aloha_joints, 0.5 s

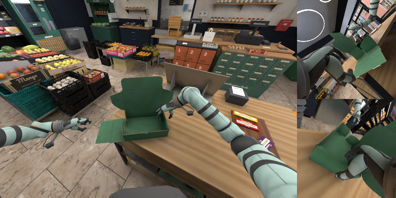R joints 44 38 -27 93 110 -95 -16, 486 -123 938, 1 7 -100, 10 99 7, 55, tips 13 5 105, 18 73 105, 3 73 105. L joints 63 80 -100 83 7 70 24, 456 309 928, 23 -63 -74, -26 70 -67, 22, tips 14 -15 91, 13 -63 91, 5 -37 62. Torso joints 283. Base. Camera 125 -4 1418, 74 -5 -67, -6 -100 1
[1.094, 1.402, -1.750, 1.451, 0.121, 1.221, 0.415, 0.28, 0.014, -0.015, 0.091, 0.013, -0.063, 0.091, 0.005, -0.037, 0.062, 0.763, 0.661, -0.470, 1.631, 1.912, -1.653, -0.277, 0.69, 0.013, 0.005, 0.105, 0.018, 0.073, 0.105, 0.003, 0.073, 0.105, 0.283, 0.000, 0.000, 0.000]

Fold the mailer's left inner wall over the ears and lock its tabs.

[1.021, 1.464, -1.727, 1.626, 0.257, 1.068, 0.325, 0.28, 0.014, -0.015, 0.091, 0.013, -0.064, 0.091, 0.005, -0.037, 0.062, 0.921, 0.559, -0.587, 1.650, 1.891, -1.718, -0.100, 0.68, 0.013, 0.005, 0.105, 0.018, 0.073, 0.105, 0.003, 0.073, 0.105, 0.282, 0.000, 0.000, 0.000]
